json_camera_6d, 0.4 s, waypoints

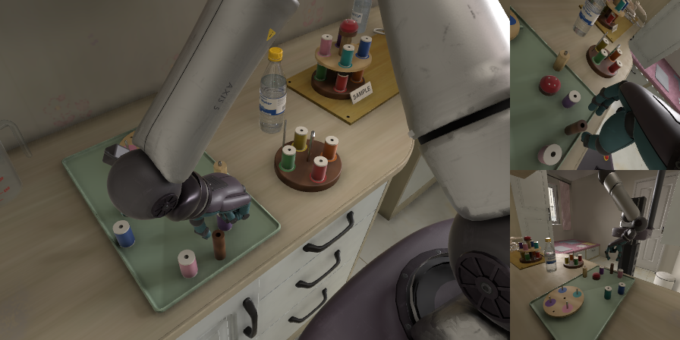R -64 86 613, -1 69 72, 60 -57 56, 36, tips 15 21 124, 24 73 126, 6 72 125, -10 40 66, -21 39 59. Base. Camera 613, 2 -69 -72
{"arm": {"position": [-0.064, 0.086, 0.613], "rotation": [-0.797, -0.443, 0.410, 0.604, -0.571, 0.556], "gripper": 0.036, "thumb": [0.015, 0.021, 0.124], "index": [0.024, 0.073, 0.126], "middle": [0.006, 0.072, 0.125], "ring": [-0.010, 0.040, 0.066], "little": [-0.021, 0.039, 0.059]}, "base": [0.000, 0.000, 0.000]}

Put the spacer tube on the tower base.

{"arm": {"position": [-0.065, 0.087, 0.612], "rotation": [-0.797, -0.443, 0.410, 0.604, -0.568, 0.559], "gripper": 0.036, "thumb": [0.016, 0.021, 0.124], "index": [0.024, 0.073, 0.126], "middle": [0.006, 0.072, 0.125], "ring": [-0.010, 0.040, 0.065], "little": [-0.021, 0.039, 0.059]}, "base": [0.000, 0.000, 0.000]}
